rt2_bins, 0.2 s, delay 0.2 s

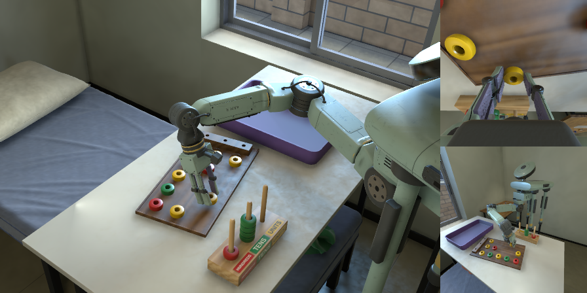R 572 328 48, -31 -14 -94, 40 -92 0, 39. Base. Camera -376 884 1065, 67 -42 -61, -51 -86 2

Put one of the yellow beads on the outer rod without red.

0 110 119 157 128 128 128 191 128 128 128
